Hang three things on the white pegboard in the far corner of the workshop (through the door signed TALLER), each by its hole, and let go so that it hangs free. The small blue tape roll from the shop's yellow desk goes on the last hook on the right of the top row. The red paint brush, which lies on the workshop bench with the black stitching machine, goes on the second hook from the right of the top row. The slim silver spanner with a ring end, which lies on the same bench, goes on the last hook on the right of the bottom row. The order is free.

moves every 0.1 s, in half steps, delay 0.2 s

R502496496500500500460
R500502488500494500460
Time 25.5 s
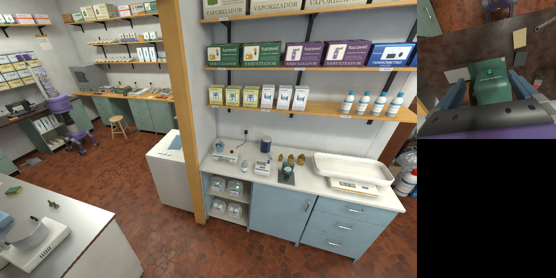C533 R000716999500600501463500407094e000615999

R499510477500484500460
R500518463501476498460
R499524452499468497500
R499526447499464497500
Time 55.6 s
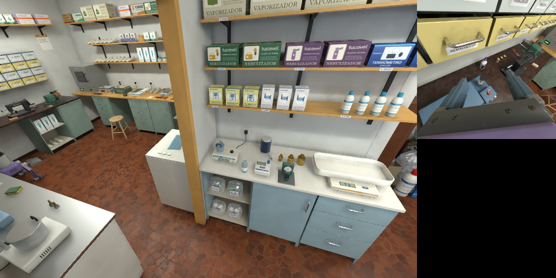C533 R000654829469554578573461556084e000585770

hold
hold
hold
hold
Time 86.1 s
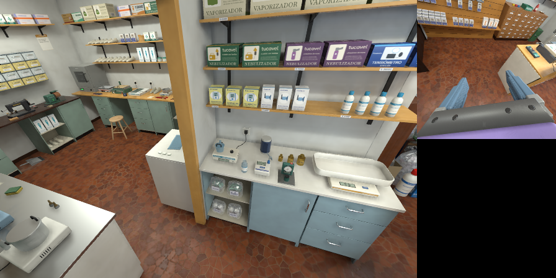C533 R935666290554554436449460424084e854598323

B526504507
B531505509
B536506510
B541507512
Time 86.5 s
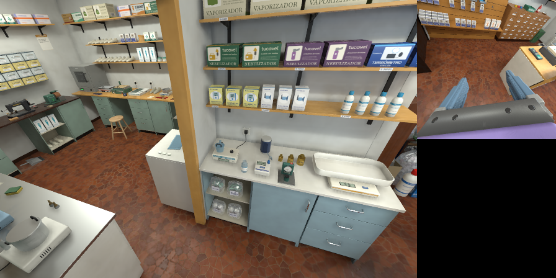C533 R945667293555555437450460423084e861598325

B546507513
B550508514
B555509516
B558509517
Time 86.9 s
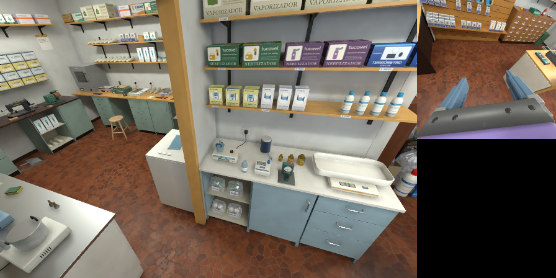C533 R964667301557554439453460421084e878598329

B562510518
B565511518
B566511519
B568511520
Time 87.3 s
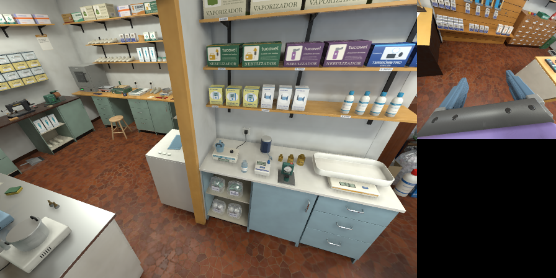C533 R992667312560555442457460419084e904598336

B570511520
B571512520
B571512521
B572512521
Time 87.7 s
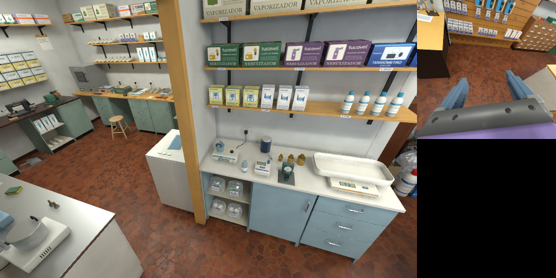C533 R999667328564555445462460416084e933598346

B572512520
B571512520
B569511520
B567511520
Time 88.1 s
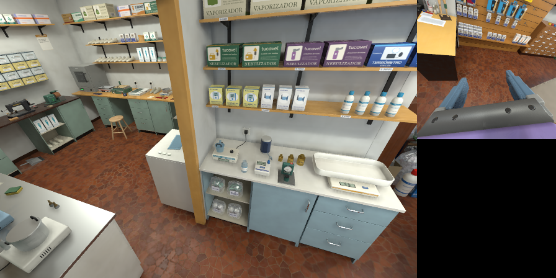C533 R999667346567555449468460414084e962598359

B564511518
B562510517
B558509517
B554509516
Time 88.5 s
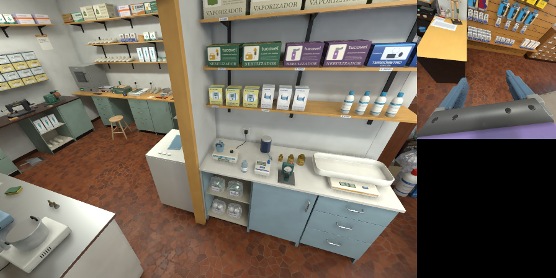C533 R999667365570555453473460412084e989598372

B550508514
B546507513
B541506512
B536506510
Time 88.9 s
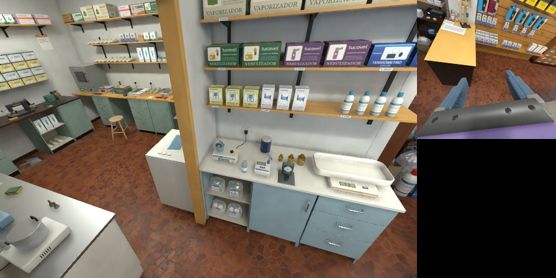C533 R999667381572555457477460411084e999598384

B530505509
B525504507
B519503505
B513502504
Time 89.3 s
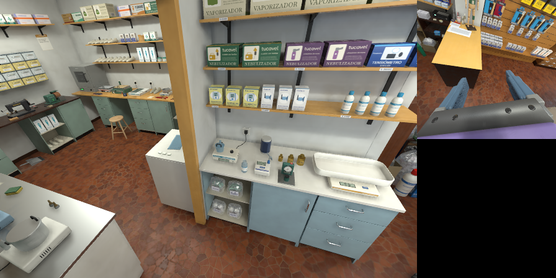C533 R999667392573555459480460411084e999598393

B507501502
B503500501
B504501501
B510502503
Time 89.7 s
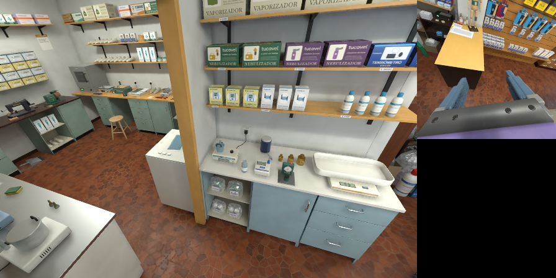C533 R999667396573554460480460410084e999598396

B517503505
B523503507
B529504508
B534505509
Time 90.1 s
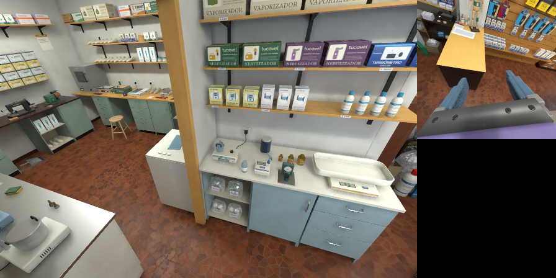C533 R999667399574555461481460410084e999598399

B539506511
B544507513
B549508514
B554509515
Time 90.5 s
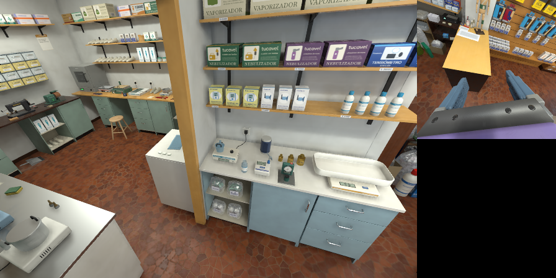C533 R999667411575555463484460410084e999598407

B557509516
B561509517
B563510518
B566511519
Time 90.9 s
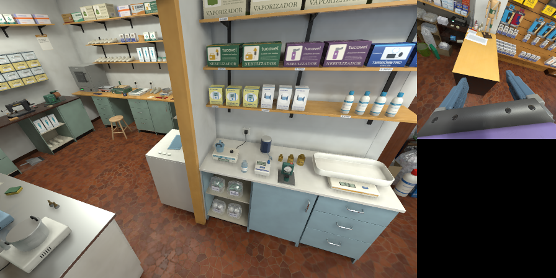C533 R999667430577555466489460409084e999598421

B568511519
B570511519
B572512520
B572512521
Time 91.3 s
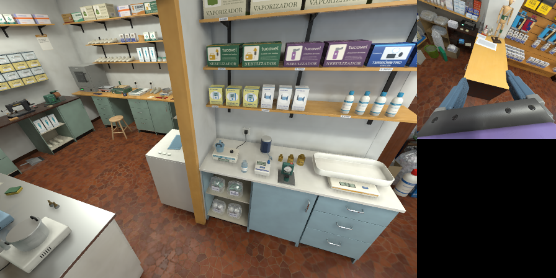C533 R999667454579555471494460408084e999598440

B572512520
B571512520
B571512520
B569511520
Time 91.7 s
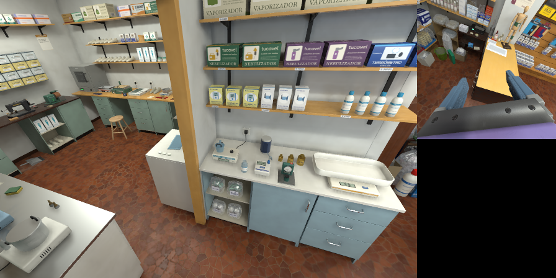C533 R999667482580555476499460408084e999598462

B567511519
B565510518
B563510517
B559510517
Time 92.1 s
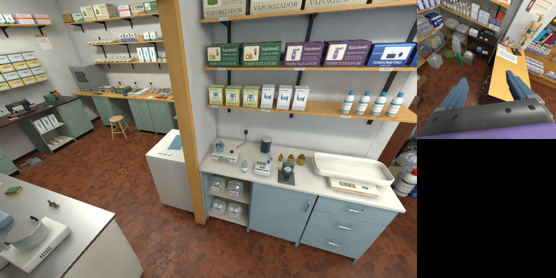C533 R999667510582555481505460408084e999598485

B556509516
B551508514
B547507513
B542507512
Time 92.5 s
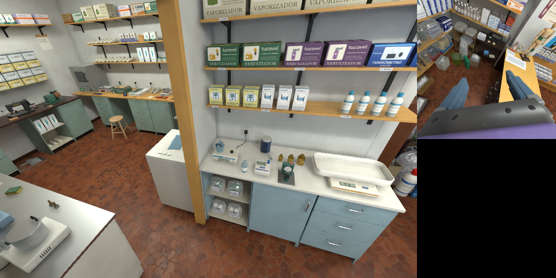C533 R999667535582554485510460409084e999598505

B538506511
B532505509
B526504507
B521503506
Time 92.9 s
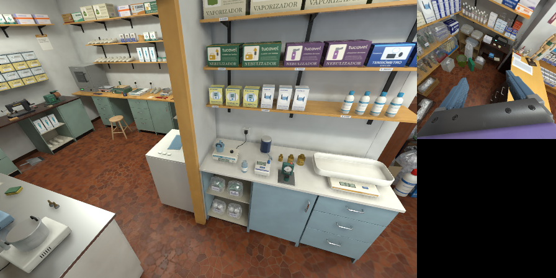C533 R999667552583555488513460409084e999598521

B515502505
B509501503
hold
hold
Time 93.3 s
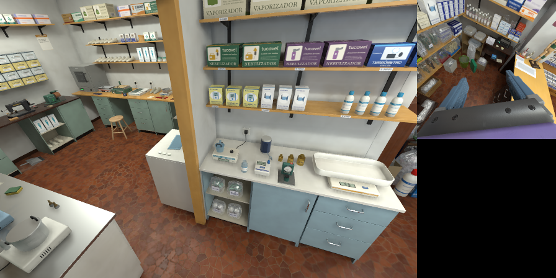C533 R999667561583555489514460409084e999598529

hold
hold
hold
hold
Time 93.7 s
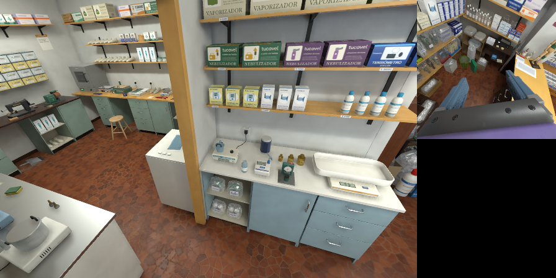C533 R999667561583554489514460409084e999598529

hold
B503500498
B509499494
B515498490
B520498486
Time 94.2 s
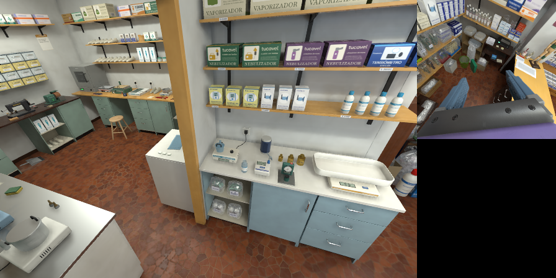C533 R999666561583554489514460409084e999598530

B525497482
B531496478
B536495475
B541495471
